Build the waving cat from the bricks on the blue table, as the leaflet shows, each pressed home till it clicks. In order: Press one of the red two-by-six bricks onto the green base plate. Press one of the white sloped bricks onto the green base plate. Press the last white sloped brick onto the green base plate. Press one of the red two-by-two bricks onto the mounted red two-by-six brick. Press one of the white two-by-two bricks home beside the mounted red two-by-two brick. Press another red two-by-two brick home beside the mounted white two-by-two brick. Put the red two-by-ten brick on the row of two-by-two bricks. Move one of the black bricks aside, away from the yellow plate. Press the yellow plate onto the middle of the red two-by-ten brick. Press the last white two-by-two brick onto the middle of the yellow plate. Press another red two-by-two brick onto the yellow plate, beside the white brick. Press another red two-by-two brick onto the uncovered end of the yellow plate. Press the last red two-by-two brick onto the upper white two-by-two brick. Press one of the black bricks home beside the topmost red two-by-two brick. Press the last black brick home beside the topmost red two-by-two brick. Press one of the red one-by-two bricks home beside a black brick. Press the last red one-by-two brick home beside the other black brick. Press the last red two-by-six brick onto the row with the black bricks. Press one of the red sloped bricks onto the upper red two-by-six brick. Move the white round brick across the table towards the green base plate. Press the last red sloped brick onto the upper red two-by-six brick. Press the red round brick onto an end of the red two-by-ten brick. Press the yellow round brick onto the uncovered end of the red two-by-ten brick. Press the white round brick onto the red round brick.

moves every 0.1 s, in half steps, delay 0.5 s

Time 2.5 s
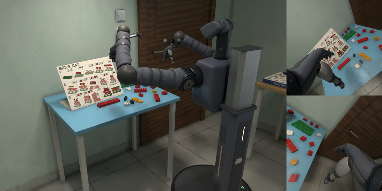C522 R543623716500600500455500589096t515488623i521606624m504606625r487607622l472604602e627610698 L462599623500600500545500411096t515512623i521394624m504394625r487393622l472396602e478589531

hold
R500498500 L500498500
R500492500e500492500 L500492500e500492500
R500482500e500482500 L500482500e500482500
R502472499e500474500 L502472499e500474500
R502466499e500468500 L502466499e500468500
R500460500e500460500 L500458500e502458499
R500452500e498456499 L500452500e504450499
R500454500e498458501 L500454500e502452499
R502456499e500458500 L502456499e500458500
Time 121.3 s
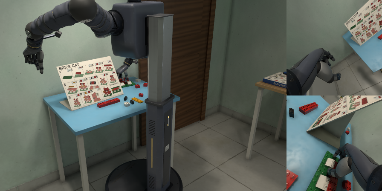C522 R453667730500600500415501448031t515515625i515578626m506544568r490540559l478541554e534597704 L373585543500600500558500419031t515485624i515422625m506457574r490460566l479460559e447512480

Rt500489501i503513501m499502521
Rt500480500i505520500m498523542r500500501l500500501
Rt500477498i507519499m500555545
Rt500483497i506513498m501554529
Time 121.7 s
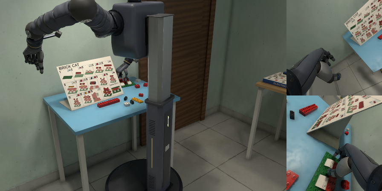C522 R453666730500600500415500448032t515514625i515579626m506543574r490540565l478539559e535597704 L373585543500600500558500419031t515485624i515422625m506457574r490460566l479460559e447512480

Ri504507498m502538509
Rm501518500
hold
Ri500501500
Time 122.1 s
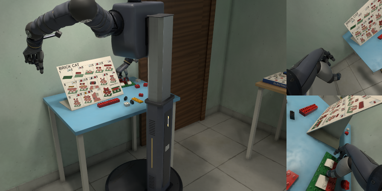C522 R453666730500600500415500448049t515505626i518591627m505546597r490541565l478539559e535597704 L373585543500600500558500419031t515485624i515422625m506457574r490460566l479460559e447512480

hold
hold
hold
R526492495500502500500t500514501i500492501m500492499
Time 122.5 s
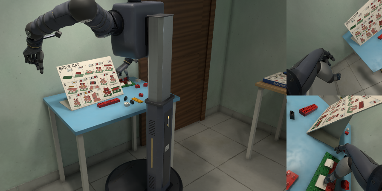C522 R453666730500600500415500448096t515488623i524605624m506602626r490541566l478539560e535597704 L373585543500600500558500419031t515485624i515422625m506457574r490460566l479460559e447512480

R554484487500504500500t500517502i500488501m500488500
R580486481500506500500t500515501i500487501m500489500
R591492478500506500500t500512500i500489500m500488500
R594496479498506501500t500511500i500489500m500488500
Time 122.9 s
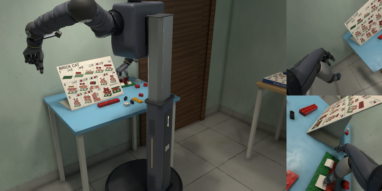C522 R453666730500600500415500448096t515488623i524606624m506606626r490541566l478539560e535597704 L373585543500600500558500419031t515485624i515422625m506457574r490460566l479460559e447512480

R588500479498506501500t500505500i500490500m500488500
R566512485500506500500t500504500i500496500m500495500
R541522490t500503500i500496500m500495500
R520516496i500497500m500496500
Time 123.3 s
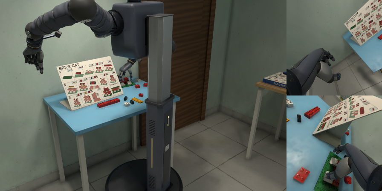C522 R463664727500600500413501450077t515503625i524594626m506596625r490541566l478539560e546593702 L373586543500600500558500419031t515485624i515422625m506457574r490460566l479460559e447512480

R506506498t500503500
Rt500501500i500498500
Rt500507499i500496499m500496499r500500499l501500499
R500502500t500503500i500496500m500496500r500499500l501500500
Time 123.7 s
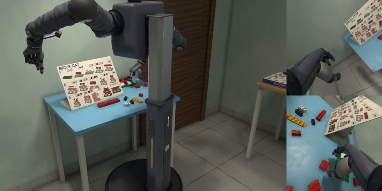C522 R481664723500600500411500454056t515512625i524582626m506583625r490541566l478539560e561586697 L373585543500600500558500419031t515485624i515422625m506457574r490460566l479460559e447512480

R499512498t500504500i500495500m500495500
R498524499500502500500t500503500i500495500m500496500r500500501
R498528501t500504500i500495500m500495500
R500526500t500504500i500495500m500495500
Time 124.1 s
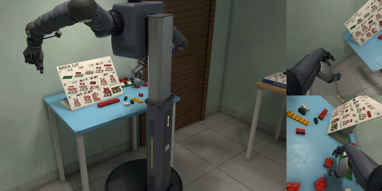C522 R484666723500600500411500455049t515515625i524579626m506579625r490541566l478539560e563586696 L373585543500600500558500419031t515485624i515422625m506457574r490460566l479460559e447512480

R500522500t500503500i500495500m500495500
R500514500t500504500i500495500m500495500
R500506500t499504500i500495500m500495500
Rt500501500i500499500m500499500
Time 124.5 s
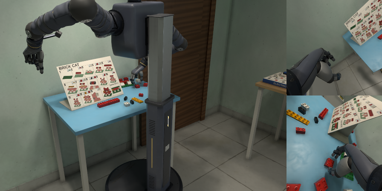C522 R483669722500600500411500455039t515520624i524574625m506573625r490540566l479539559e561588695 L373585543500600500558500419031t515485624i515422625m506457574r490460566l479460559e447512480

Rt500505499i500498499m500498499r500500499l500500499
R502498501t501510497i499496498m500497498r500500497l500500497
R502474501500502500500t501512497m500496498
R498452501500506500500i499494499m500494498r500500497
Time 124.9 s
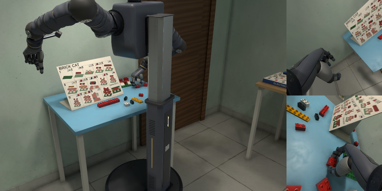C522 R483673722500600500410500455030t516523624i524568626m506568625r490540566l479539560e559590694 L373585543500600500558500419031t515485624i515422625m506457574r490460566l479460559e447512480

R495454504500518500500r500500497l501501498
R490468509500530500500l501501498
R485478515500536500500r500500497l501501498
R483484520500538500500r500500497l500500498e506506484
